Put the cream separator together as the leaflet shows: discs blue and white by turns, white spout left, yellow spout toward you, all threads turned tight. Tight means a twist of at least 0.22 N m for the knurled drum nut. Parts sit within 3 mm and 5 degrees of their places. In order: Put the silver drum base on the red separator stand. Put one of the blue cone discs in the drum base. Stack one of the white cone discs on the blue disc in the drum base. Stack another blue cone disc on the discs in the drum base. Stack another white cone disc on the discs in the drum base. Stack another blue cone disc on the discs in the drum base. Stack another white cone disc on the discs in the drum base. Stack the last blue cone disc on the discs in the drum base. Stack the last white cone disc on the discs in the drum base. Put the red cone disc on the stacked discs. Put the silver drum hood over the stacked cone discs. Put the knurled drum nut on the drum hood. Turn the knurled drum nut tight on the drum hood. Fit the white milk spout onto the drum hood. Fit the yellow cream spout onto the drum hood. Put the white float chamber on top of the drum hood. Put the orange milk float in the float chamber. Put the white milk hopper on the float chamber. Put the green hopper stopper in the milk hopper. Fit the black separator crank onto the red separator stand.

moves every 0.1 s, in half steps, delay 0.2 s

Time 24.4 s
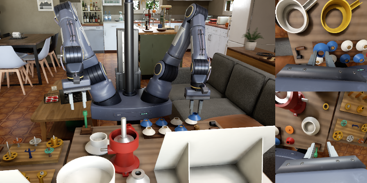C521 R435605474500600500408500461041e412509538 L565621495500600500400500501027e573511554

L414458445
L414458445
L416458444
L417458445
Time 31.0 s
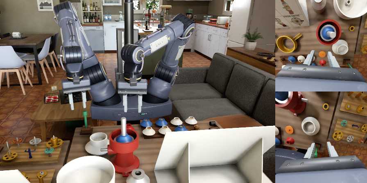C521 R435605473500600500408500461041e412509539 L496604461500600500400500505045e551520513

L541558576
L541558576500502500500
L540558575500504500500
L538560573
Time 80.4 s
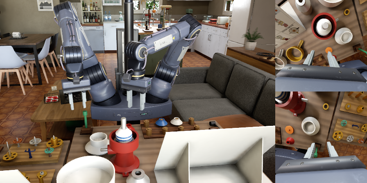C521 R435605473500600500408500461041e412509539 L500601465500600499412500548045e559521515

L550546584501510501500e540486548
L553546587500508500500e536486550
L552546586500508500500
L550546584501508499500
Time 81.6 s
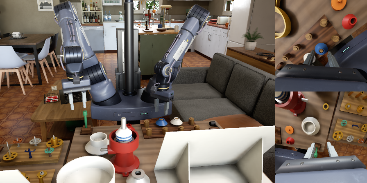C521 R435605474500600500408500461041e412509538 L531633516500600499423500564045e572514539

hold
hold
hold
L499512501
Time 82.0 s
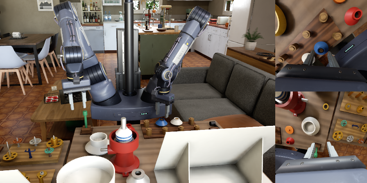C521 R435605473500600500408500461041e412509538 L531636517500600500423500564045e572514537

L499524501
L500526503
L500522503
hold
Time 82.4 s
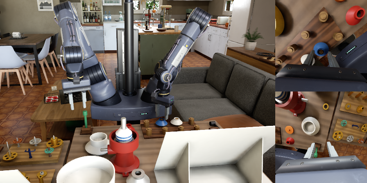C521 R435605473500600500408500461041e412509538 L531641517500600500424500564045e571517531

L499502501
hold
L501500501499500501479
hold
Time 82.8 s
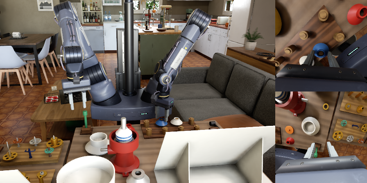C521 R435605473500600500408500461041e412509538 L531642517500600500424500564045e571517528

L501498501500500500500
hold
hold
L499500501
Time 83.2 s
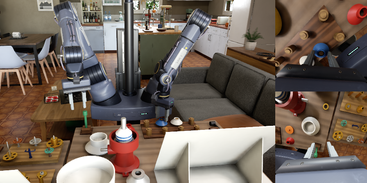C521 R435605473500600500408500461041e412509538 L531642517500600500424500564029e571517529

hold
hold
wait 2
L501480501
L500458500
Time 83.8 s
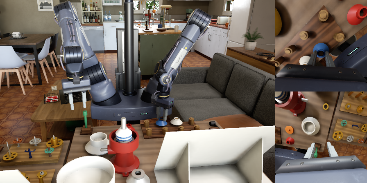C521 R435605473500600500408500461041e412509538 L531642517500600500424500565028e571517529

L495432493
L488416483
L473414461
L462428441
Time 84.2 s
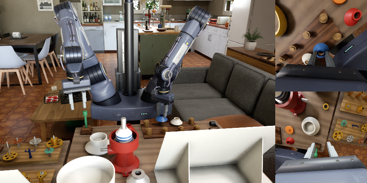C521 R435605473500600500408500461041e412509538 L530631515500600499423501564027e572512546

L456442427
L450450421
L449454420e493520431
L450452418
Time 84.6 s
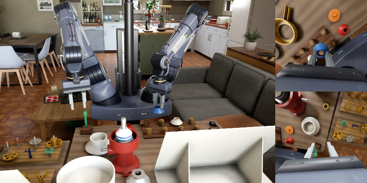C521 R435605473500600500408500461041e412509538 L522616502500600500424500564028e571513541

L452452420
L449452420
L452456423
L452454420
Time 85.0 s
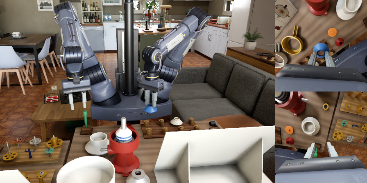C521 R435605473500600500408500461041e412509539 L511606483500600500424500564028e567517526

L452452420
L450452421
L450452421
L452454420
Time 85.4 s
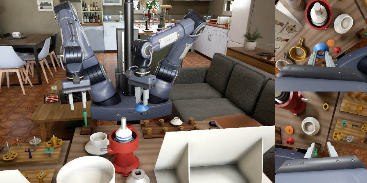C521 R435605473500600500408500461041e412509539 L501596465500600500424500564028e558522513

L452462420
L452472423
L462506441
L480538468
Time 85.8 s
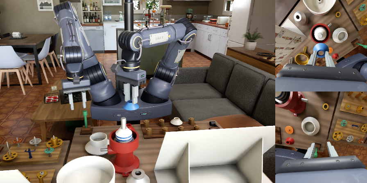C521 R435605473500600500408500461041e412509539 L490587447500600501424500564028e542530501

L494536486
L500518497
hold
hold
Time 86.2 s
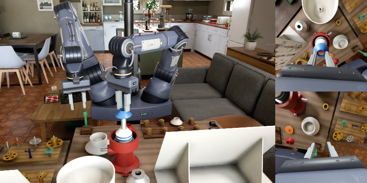C521 R435605473500600500408500461041e412509539 L485592441500600500424500564028e539534498

hold
hold
hold
L503498503
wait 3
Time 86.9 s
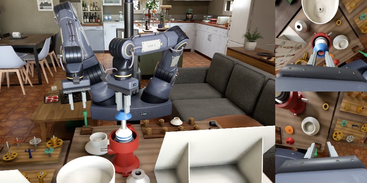C521 R434605473500600500408500461041e412509539 L486593441500600500423500564028e539534498

L500512503e507508493
L500526503
L503530503
L500524503
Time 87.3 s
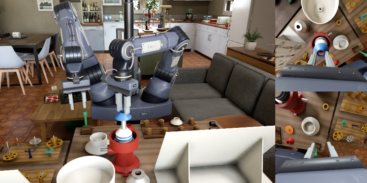C521 R435605473500600500408500461041e412509539 L485595441500600500423500564028e540535497

L500522503
L501524501
L503534503
L503542503
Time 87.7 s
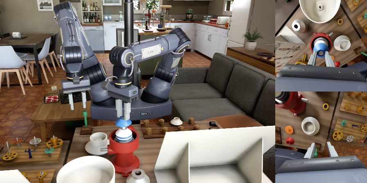C521 R434605473500600500408500461041e412509539 L485601441500600500423500564028e541536496

L501536501
L501522501
L501510501
hold
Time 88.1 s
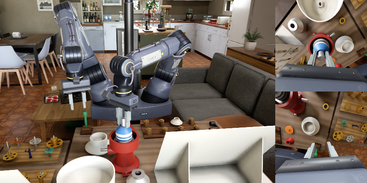C521 R435605473500600500408500461041e412509539 L486609441500600500423500564028e541538494

hold
L502500504500500500514
hold
hold
L501498501
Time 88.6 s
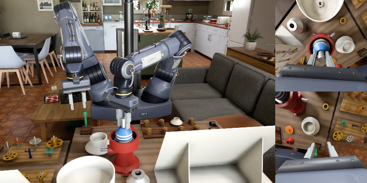C521 R435605473500600500408500461041e412509539 L486609441500600500423500564032e542538494

hold
hold
hold
L500478503
L500454503500500500503
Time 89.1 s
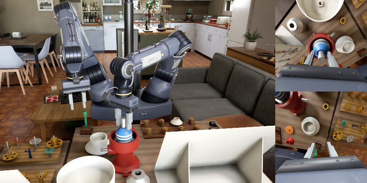C521 R435605473500600500408500461041e412509539 L486609441500600500423500564042e542538494

L503426506
L510414512500498500500
L533438538499496501500
L555480564500494500500e568460544
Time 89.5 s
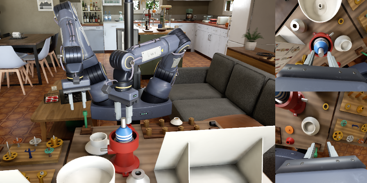C521 R434605473500600500408500461041e412509539 L486601441500600500424500564042e541536496

L567514575500494500500
L567532575500494500500
L565540577
L565542580503496500500
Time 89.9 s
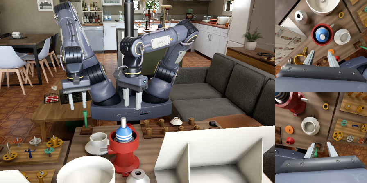C521 R435605473500600500408500461041e412509539 L497595455500600499421500561045e556525509

L567542581503494500500
L567542578500494500500
L565540577500496500500
L565540580500496500500
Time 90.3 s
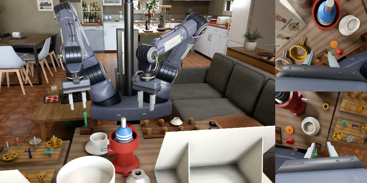C521 R435605473500600500408500461041e412509539 L512605471500600500418500558045e567519523

L565542580501496499500
L567542578501496499500
L565542577501496501500
L564540575500494500500
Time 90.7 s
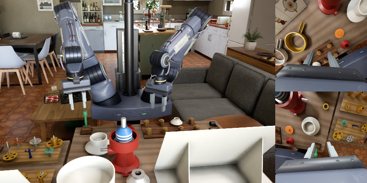C521 R435605473500600500408500461041e412509538 L526614489500600500417500555045e573514539

L565540577500494500500
L564540575500496500500
L562542577501496499500
L561544573501496499500
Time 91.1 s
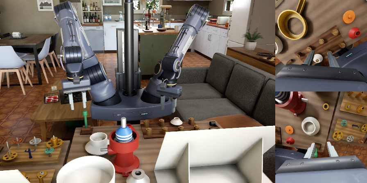C521 R435605473500600500408500461041e412509538 L540624505500600499415500552045e573511554

L543544553500496500500
L525544532
L512530514501498499500
hold
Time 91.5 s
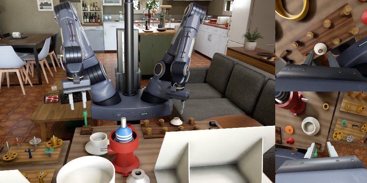C521 R435605474500600500408500461041e412509538 L551634518500600500413500550045e574511556

L499500501
hold
hold
hold
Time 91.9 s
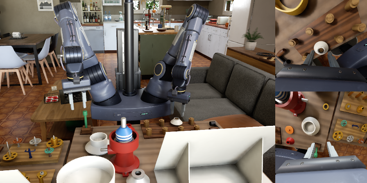C521 R435605473500600500408500461041e412509538 L552636519500600500413500549045e575512554

hold
hold
L500500500
hold
L499500501
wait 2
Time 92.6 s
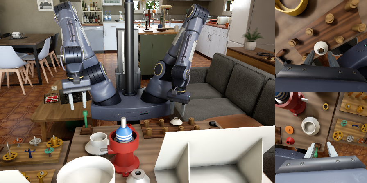C521 R435605473500600500408500461041e412509538 L552636519500600500413500549045e575512554

L501510501
L500522500
L499526501
L499522501e519516468
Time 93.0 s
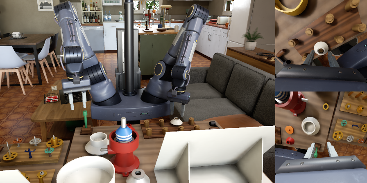C521 R435605474500600500408500461041e412509538 L552638519500600500413500549045e576513550

L500512503e513510482
L500504503
hold
L499500501500500500479
